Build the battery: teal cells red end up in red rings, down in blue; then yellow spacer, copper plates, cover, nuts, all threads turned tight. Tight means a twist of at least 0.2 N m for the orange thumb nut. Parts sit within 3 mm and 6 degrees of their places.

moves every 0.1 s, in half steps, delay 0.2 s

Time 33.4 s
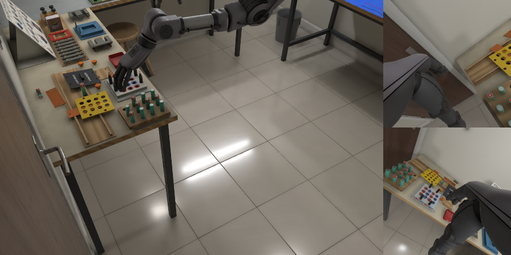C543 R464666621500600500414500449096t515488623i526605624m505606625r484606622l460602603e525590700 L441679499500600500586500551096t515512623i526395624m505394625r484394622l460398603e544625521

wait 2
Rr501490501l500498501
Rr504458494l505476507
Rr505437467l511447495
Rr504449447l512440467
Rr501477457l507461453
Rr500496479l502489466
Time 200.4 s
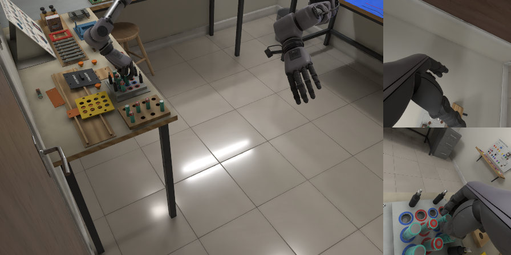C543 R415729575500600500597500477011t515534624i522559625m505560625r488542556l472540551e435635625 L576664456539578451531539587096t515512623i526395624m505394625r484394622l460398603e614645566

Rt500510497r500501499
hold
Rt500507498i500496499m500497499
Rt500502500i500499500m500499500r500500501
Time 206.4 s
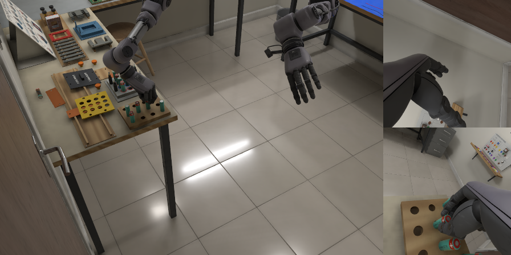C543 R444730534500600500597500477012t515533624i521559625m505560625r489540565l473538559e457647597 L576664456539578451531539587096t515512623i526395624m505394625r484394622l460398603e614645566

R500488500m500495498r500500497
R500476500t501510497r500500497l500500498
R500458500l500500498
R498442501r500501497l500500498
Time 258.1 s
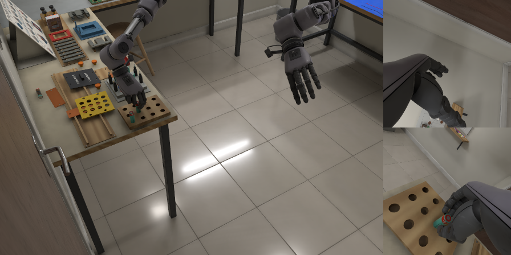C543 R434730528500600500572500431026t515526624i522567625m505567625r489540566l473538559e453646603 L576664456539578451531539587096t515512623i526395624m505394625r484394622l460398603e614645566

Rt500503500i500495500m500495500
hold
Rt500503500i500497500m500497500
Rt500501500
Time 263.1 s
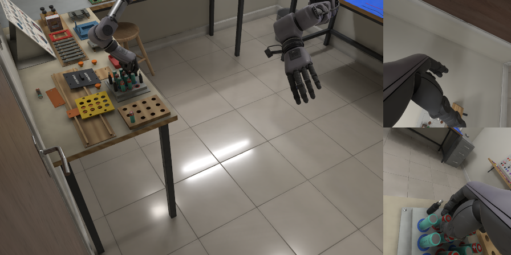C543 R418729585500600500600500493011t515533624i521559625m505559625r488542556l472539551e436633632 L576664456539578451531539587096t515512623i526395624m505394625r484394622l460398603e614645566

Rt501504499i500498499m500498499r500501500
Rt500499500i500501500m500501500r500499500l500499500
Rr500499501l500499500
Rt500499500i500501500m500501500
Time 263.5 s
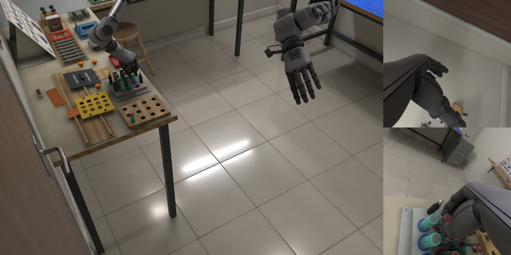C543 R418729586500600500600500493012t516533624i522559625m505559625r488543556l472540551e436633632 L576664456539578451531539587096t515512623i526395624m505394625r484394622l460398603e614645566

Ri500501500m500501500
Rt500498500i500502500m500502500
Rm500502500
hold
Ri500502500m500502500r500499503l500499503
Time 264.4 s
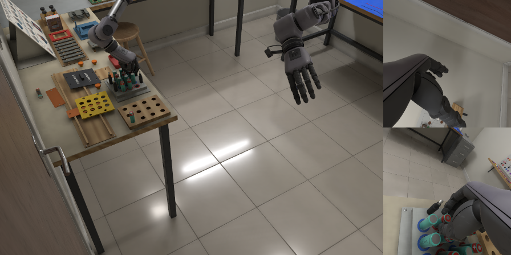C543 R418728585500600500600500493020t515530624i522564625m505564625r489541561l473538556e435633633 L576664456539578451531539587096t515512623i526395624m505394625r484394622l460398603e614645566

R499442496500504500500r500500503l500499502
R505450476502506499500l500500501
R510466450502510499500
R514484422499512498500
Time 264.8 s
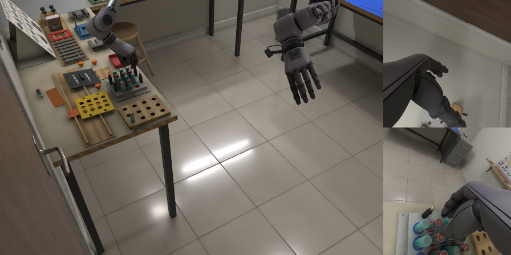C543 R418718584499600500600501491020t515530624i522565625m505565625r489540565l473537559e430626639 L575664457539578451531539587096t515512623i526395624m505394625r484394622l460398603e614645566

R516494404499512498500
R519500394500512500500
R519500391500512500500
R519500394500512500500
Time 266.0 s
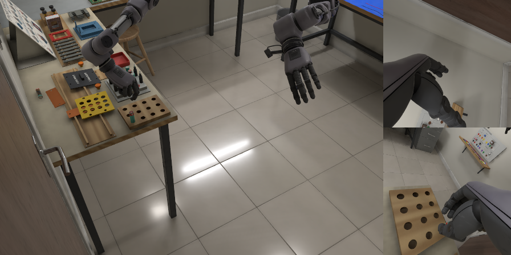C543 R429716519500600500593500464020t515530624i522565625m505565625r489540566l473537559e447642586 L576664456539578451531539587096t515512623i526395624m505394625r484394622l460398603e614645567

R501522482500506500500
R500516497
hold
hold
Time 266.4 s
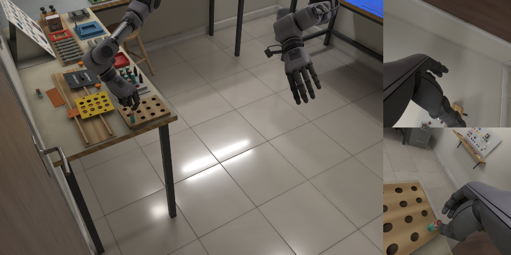C543 R430720513501600501592500460020t515530624i522565625m505565625r489540566l473537559e448640579 L575664456539578451531539587096t515512623i526395624m505394625r484394622l460398603e614645566

hold
R499510498t500497500i500503500m500503500
R499522498t500496500
R500530497
R500534500
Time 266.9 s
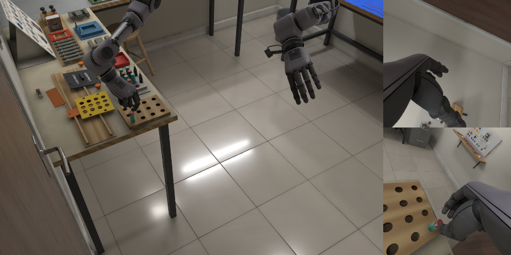C543 R430721513500600500592500460021t515529624i522565625m505565625r489540566l473537559e448640578 L576664456539578451531539587096t515512623i526395624m505394625r484394622l460398603e614645566

R500530500498500501500
R500522500
R502512499
R502504499
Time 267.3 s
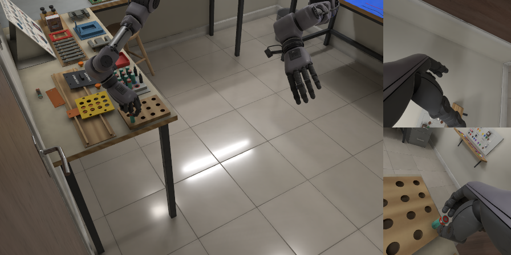C543 R429728513500600500592500460027t515526624i522568625m505567625r489540566l473537559e448637572 L576664456539578451531539587096t515512623i526395624m505394625r484394622l460398603e614645566

hold
hold
Rm500498500
Rt500504500i500496500m500495500
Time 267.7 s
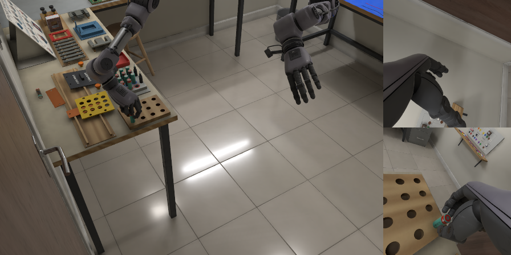C543 R430730513500600500592500460027t515526624i522568625m505567625r489540566l473537559e448636571 L576664456539578451531539587096t515512623i526395624m505394625r484394622l460398603e614645566

Rt500507500
Rm500495500
Rt500503500i500496500m500495500
Rt500502500i500496500
Rt500500501m500499500
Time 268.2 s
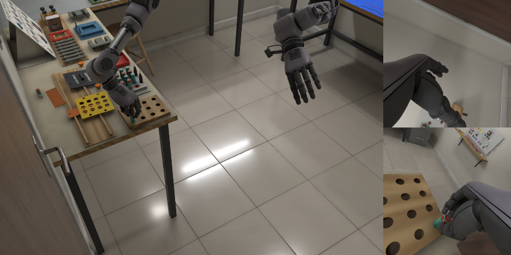C543 R430730513500600500592500460016t515532624i522564625m505562625r489540566l473537559e448636571 L576664456539578451531539587096t515512623i526395624m505394625r484394622l460398603e614645566

Rt500502500i500501500m500498499
Rt501507498i500499499m500497498r500500498l500501498
Rt501510497i500497499m500495498r500500497l500500497
R500498500t500506498i500498500m500497499
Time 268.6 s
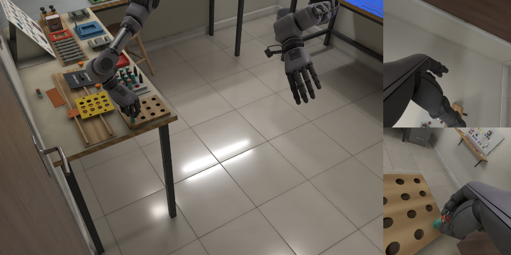C543 R430730513500600500592500460015t515531625i522561625m505560626r489540566l473537559e448637571 L576664456539578451531539587096t515512623i526395624m505394625r484394622l460398603e614645566

R499486498t500508498i500496499m500494498r500500497l500500498
R500474500t500509497i500495498m500493497r500500497l500500498
R500454500500498500500t501510497l500500498
R500436503500496500500r500500497l500500498
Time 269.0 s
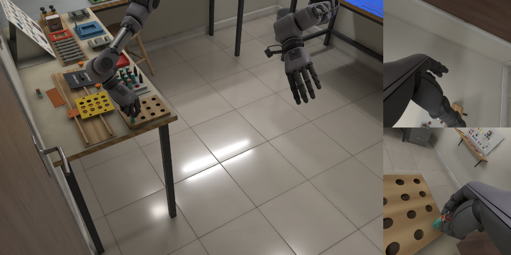C543 R430728512500600500592500460012t515533624i522561625m505559625r489540562l473538556e448638574 L576664456539578451531539587096t515512623i526395624m505394625r484394622l460398603e614645566

R498424507500494500500t501511497i500495499l500501498
R499422518502492499500t501513496i500494499m500493497r500501497l500501498
R497438547502492499500t501515495m500492497l500501498
R493460578500490500500i499493498m500491497
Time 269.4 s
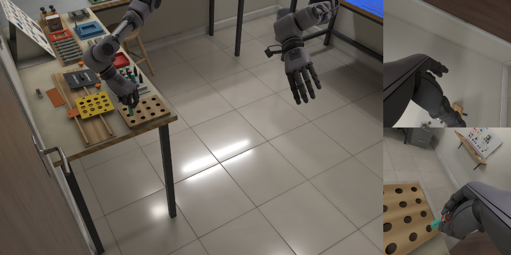C543 R430713514499600499593500463011t516534624i522560625m505559625r489540558l473538553e448642584 L576664456539578451531539587096t515512623i526395624m505394625r484394622l460398603e614645566

R493484598502490499500t501515495r500501499l500501499
R491496606502490499500l500501499
R493500608499492498500
R493500608499492498500
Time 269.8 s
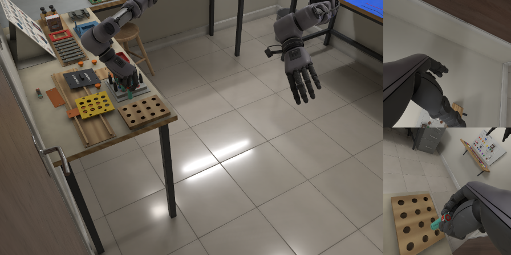C543 R429706531499600500595501470011t515534624i522560625m505559626r488542557l472539552e442642606 L576664456539578451531539587096t515512623i526395624m505394625r484394622l460398603e614645566

R491500609502490499500t501513496i500494498m500492497r500501499l500501500
R491502609502490499500
R493508598502492499500m500493496
R494518589500492500500t500512496i500495498
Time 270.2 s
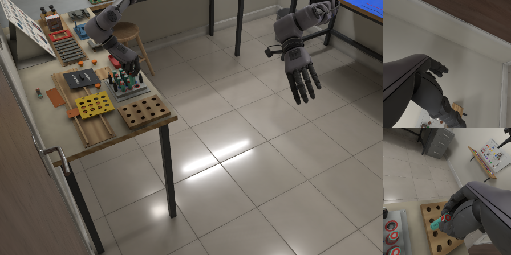C543 R427706552499600500597501476011t515534624i522560625m505559626r488542556l472540551e436636624 L576664456539578451531539587096t515512623i526395624m505394625r484394622l460398603e614645566

R496538558500492500500t500510497i500496499m500494497
R498556534502492499500t500508498i500497499m500495498
R501552512500494497500t501510497i500496499m500494498
R501534502500496500500t501512496i500494498m500493497
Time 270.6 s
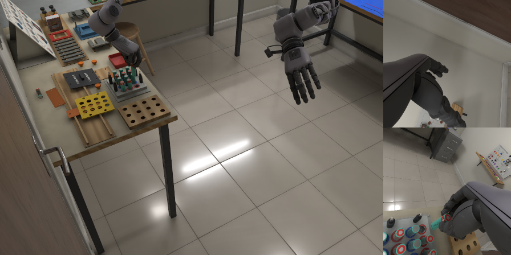C543 R426710570499600500598501482011t515534624i522560625m505559625r488543555l472541551e432629637 L575664457539578451531539587096t515512623i526395624m505394625r484394622l460398603e614645566

R497516500t501514496m500492497
Rt501512496i500495498m500493497
Rt500509497i500496498m500494497
Ri500496499
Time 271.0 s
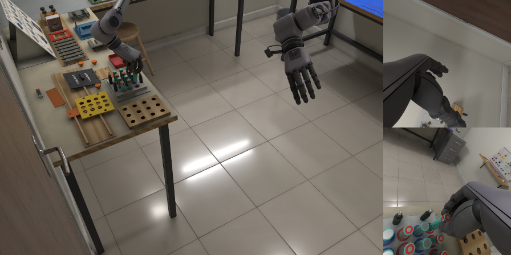C543 R426718572500600500599500485011t515534624i522560625m505559626r488543555l472541551e437633633 L576664456539578451531539587096t515512623i526395624m505394625r484394622l460398603e614645566

R500502500
R500512500499500498500t501511497
R502522499498500497500
R500526497498500497500
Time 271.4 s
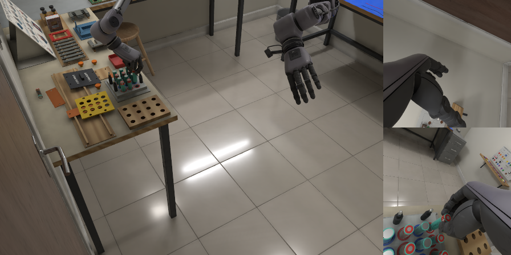C543 R426719572500600500599500485011t515533624i522560625m505559625r488543555l472541551e437633633 L576664456539578451531539587096t515512623i526395624m505394625r484394622l460398603e614645566

R502526499
R500524500499500498500
R500518500
R500510500
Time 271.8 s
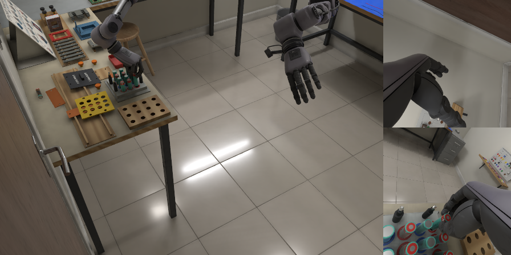C543 R426724572502600499599498485011t515534624i522560625m505559625r488543555l472541551e439636630 L576664456539578451531539587096t515512623i526395624m505394625r484394622l460398603e614645566

hold
hold
hold
R500504500
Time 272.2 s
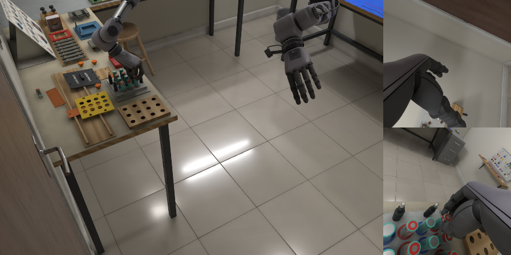C543 R426726571503600498599497485011t515534624i522560625m505559625r488543555l472541551e440637628 L576664456539578451531539587096t515512623i526395624m505394625r484394622l460398603e614645566

R500510500
R500514500
R500514500
hold
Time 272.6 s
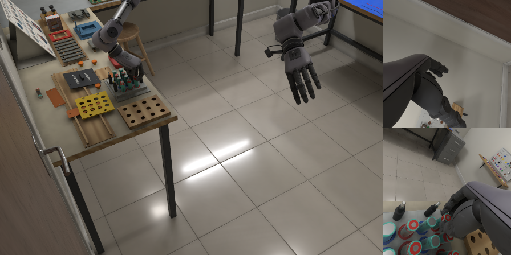C543 R426728571503600498599497485011t515534624i522560625m505559625r488543555l472541551e440637627 L576664456539578451531539587096t515512623i526395624m505394625r484394622l460398603e614645566

hold
Rt500511496i500495498
Rt500510497m500494498
Rt500507498i500497499m500496498
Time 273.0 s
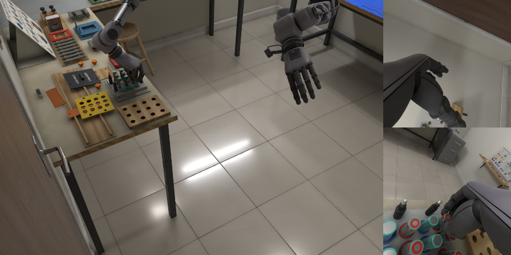C543 R426729572503600498599497485011t515534624i522560625m505559625r488543555l472541551e441638626 L576664456539578451531539587096t515512623i526395624m505394625r484394622l460398603e614645566

Rt500503499i500499500m500498499
Rt501500500i500501500m500501500
Rt500499500i500501500
Ri500501500m500501500
Rt500499500i500501500m500501500
Rt500497500i500503500m500503500
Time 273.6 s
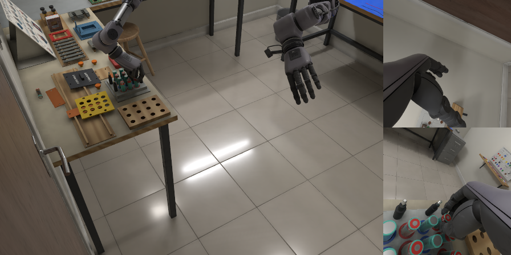C543 R426729572502600498599497485014t515532624i522562625m505560626r488543555l472541551e441638626 L576664456539578451531539587096t515512623i526395624m505394625r484394622l460398603e614645566

hold
Rt500498500i500501500
Rm500502500r500498504l500499503
Ri500500501r500497506l501498505
R500492500i500501500r500498508l501498506
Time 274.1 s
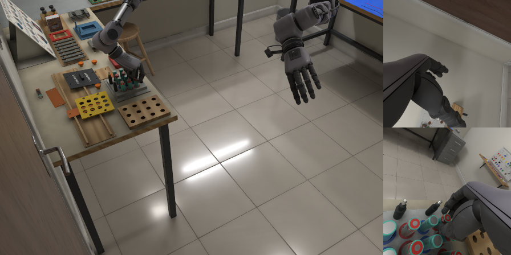C543 R426729572503600498599497485020t515529624i522564625m505563626r488543555l472541551e441638626 L576664456539578451531539587096t515512623i526395624m505394625r484394622l460398603e614645566

R500480500l500498505
R498466501r500500504
R500460500
R500464500r500500502l500500501
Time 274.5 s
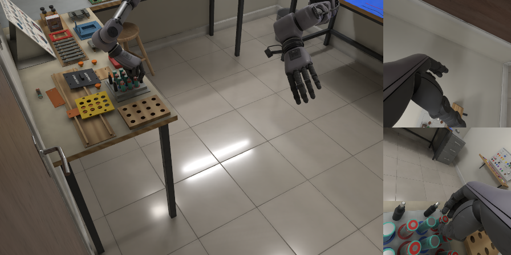C543 R426725572502600499599497485021t515529624i522565625m505565626r489540564l473538558e439636629 L576664456539578451531539587096t515512623i526395624m505394625r484394622l460398603e614645566

R500476500
R500488500
hold
hold
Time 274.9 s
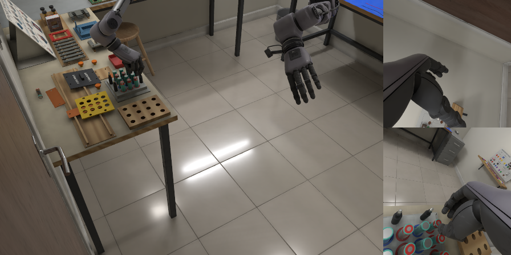C543 R426719571502600498599498485021t515529624i522565625m505565626r489540566l473538559e437634632 L576664456539578451531539587096t515512623i526395624m505394625r484394622l460398603e614645566

R500500500
R500498500t500497500i500502500m500503499
R500488500t500494501i501506501m500506500
R498476497500502500500t500491500i501509500m500509500
R488466487500514500500t500489500i501510500m500510500
R477458475500526500500t500489500i501511500m500511500
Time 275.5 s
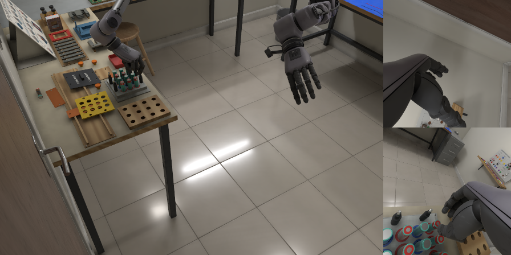C543 R426718572502600498599497485026t515527624i522567625m505567625r489540566l473538559e436633633 L576664456539578451531539587096t515512623i526395624m505394625r484394622l460398603e614645566

R463452460501540502500t500488500i501511500m500511500
R451452444501548502500t500490500i501510500m500510500
R444470434500546500500
R440488430499544498500
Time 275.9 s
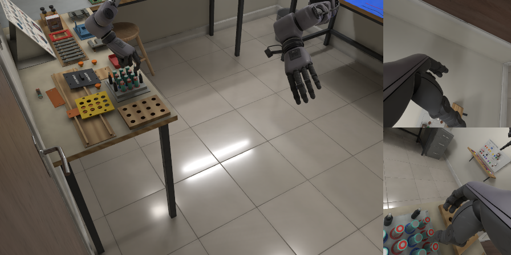C543 R420708565501600499593499463056t515512624i524582625m505582625r489540566l473538559e426625636 L575664456539578451531539587096t515512623i526395624m505394625r484394622l460398603e614645566

R447498435500536500500
R454500445500530500500
R466500461500522500500
R478500477501514502500
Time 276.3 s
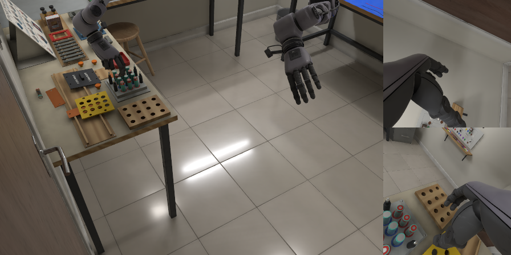C543 R409705552501600499579498439065t515507624i524587625m505587625r489540566l473538559e425626629 L576664456539578451531539587096t515512623i526395624m505394625r484394622l460398603e614645566

R490500490
hold
hold
hold
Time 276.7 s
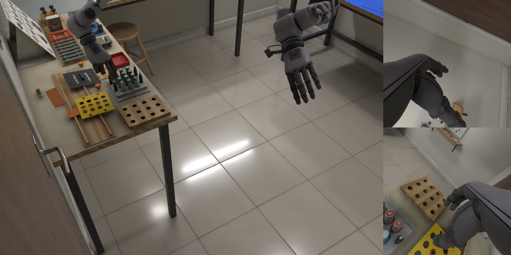C543 R403705546501600500571499430065t515507624i524587625m505587625r489540566l473538559e425628623 L576664456539578451531539587096t515512623i526395624m505394625r484394622l460398603e614645566

R500506500 L500504500
R500518500e500518500 L500518500e500518500
R500534500e500534503 L500534500e500536500
R501544502e500544503 L501544502e500544500
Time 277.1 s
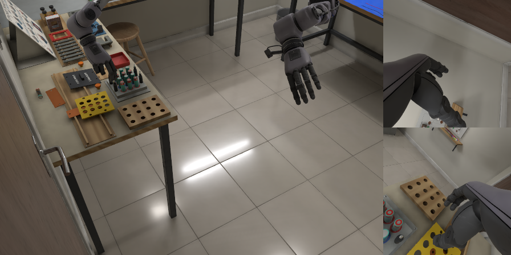C543 R403707546501600499571499430065t515507624i524587625m505587625r489540566l473538559e425630623 L575666456539578451531539587096t515512623i526395624m505394625r484394622l460398603e614646567

R500542500e500542500 L500542500e500542500
R502536499e497538502 L500536500e502540499
R500520500e498522504 L500520500e502524499
hold
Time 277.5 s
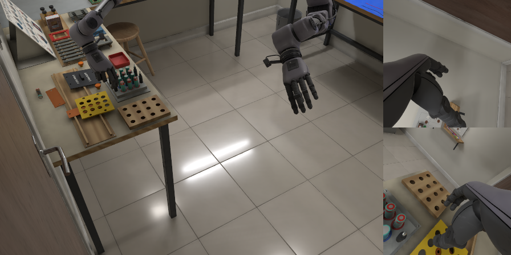C543 R403716546501600499571499430065t515507624i524587625m505587625r489540566l473538559e425639623 L576675456539578451531539587096t515512623i526395624m505394625r484394622l460398603e614655567

hold
hold
hold
R494500492500504500500
R486500481499508498500
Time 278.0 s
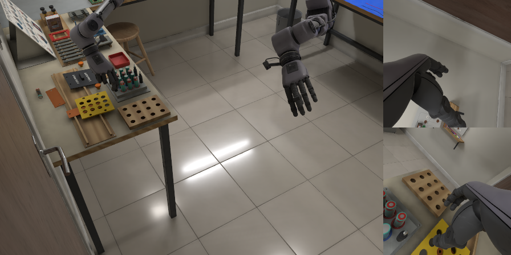C543 R403717546501600499571499430065t515507624i524587625m505587625r489540566l473538559e425640624 L576675456539578451531539587096t515512623i526395624m505394625r484394622l460398603e614656566

R471500464499514498500
R460502453500518500500
R459510451500522500500
R463524457498526501500
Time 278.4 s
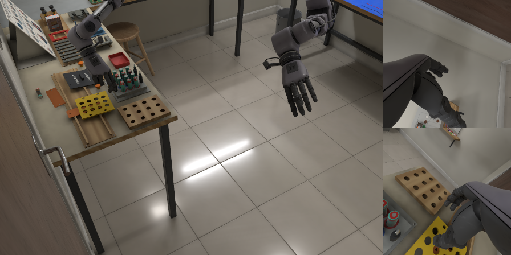C543 R400717542502600499567498426065t515507624i524587625m505587625r489540566l473538559e424641619 L576676456539578451531539587096t515512623i526395624m505394625r484394622l460398603e614656566

R475542473500526503500
R489552488501522502500
R498544497500516500500
R499530498498510501500
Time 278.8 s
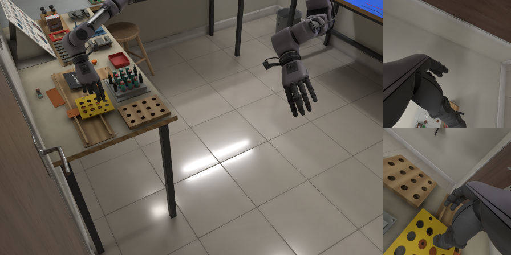C543 R392722533502600499552498415065t515507624i524587625m505587625r489540566l473538559e426644608 L575676456539578451531539587096t515512623i526395624m505394625r484394622l460398603e614656567

hold
R500504500
hold
hold
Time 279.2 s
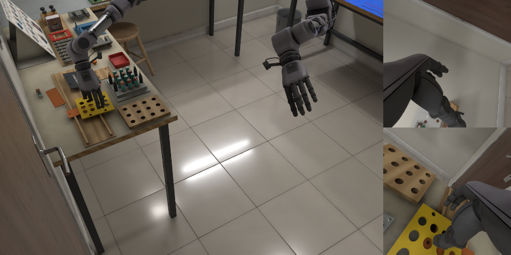C543 R392729532501600498545498411065t515507624i524587625m505587625r489540566l473538559e429645604 L576676456539578451531539587096t515512623i526395624m505394625r484394622l460398603e614656566

R501512502
R501526502
R503532500
R502532499
R503528500501500502500
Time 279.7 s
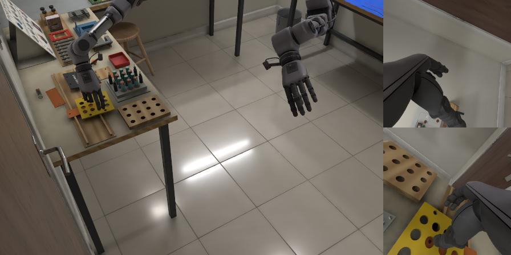C543 R392732533501600498545498411065t515507624i524587625m505587625r489540566l473538559e429646602 L576676456539578451531539587096t515512623i526395624m505394625r484394622l460398603e614656566

R505520504
R508512511
R511504514
R514502519
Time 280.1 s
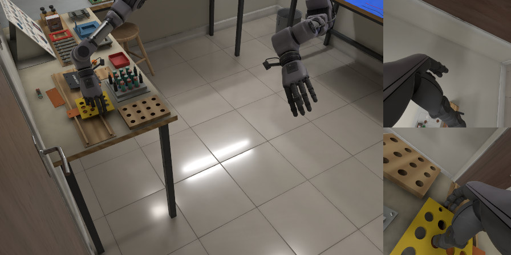C543 R393738533500600498545498411065t515507624i524587625m505587625r489540566l473538559e431646598 L576675456539578451531539587096t515512623i526395624m505394625r484394622l460398603e614656566

R516502518
R510502510t501499500
hold
hold
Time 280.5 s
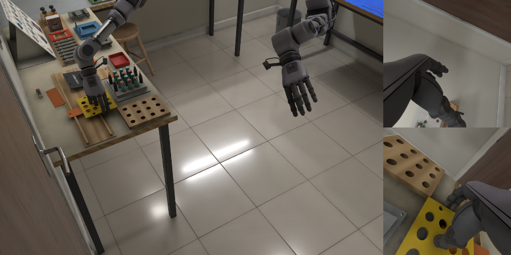C543 R395738536500600499545499411065t515507624i524587625m505587625r489540566l473538559e432648604 L576676456539578451531539587096t515512623i526395624m505394625r484394622l460398603e614656566

hold
hold
R500502500499496498500
R500506500499494498500
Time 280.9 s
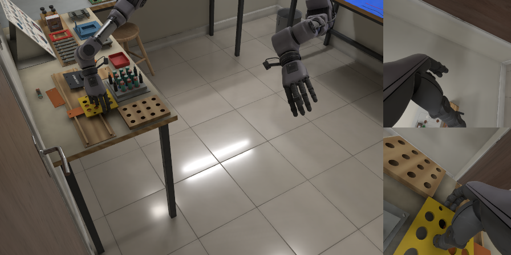C543 R395738536500600499545499411066t515507624i524587625m505587625r489540566l473538559e432648603 L576676456539578451531539587096t515512623i526395624m505394625r484394622l460398603e614656566

R500506497498494501500
R502506496498494501500
hold
R500500500500498500500
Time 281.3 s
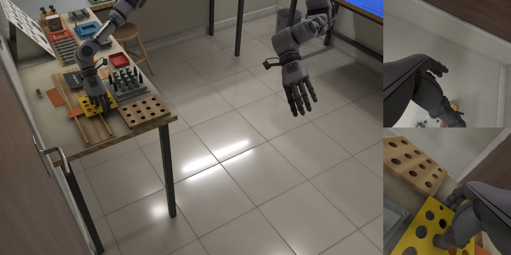C543 R396740536501600498549498413066t515507624i524587625m505587625r489540566l473538559e431647600 L576676456539578451531539587096t515512623i526395624m505394625r484394622l460398603e614656566

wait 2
Rt499502500i500498500m500498500
Rt499506500i500495500m500495500
hold
Rt500505500i500495500m500495500
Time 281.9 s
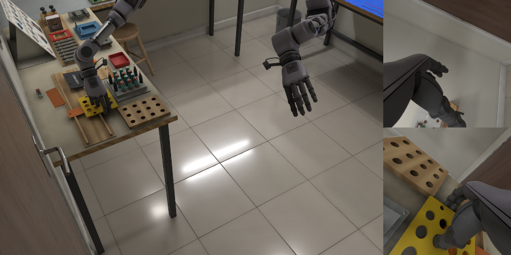C543 R396740536501600497550498413064t515507624i524586625m505586625r489540566l473538559e431647600 L576676456539578451531539587096t515512623i526395624m505394625r484394622l460398603e614656566

Ri500498500m500498500
Rt501513499i500495500m500495499r500500498l500500498
Rt501522497i499491499m500491498r500500497
Rt501523497i499490499m500490498l500500497
Rt501523497i499488499m500488498r500500497
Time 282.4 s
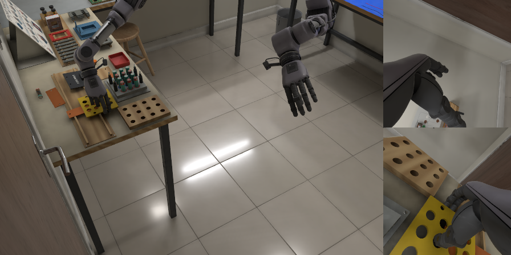C543 R396740536501600498550498413058t515510624i524583625m505583625r489540565l473538558e431647600 L576676456539578451531539587096t515512623i526395624m505394625r484394622l460398603e614656566

R500494500t502523497i499488499r500500497l500500498
R500488500l500500498
R498484501r500500497l500500498
R499482498
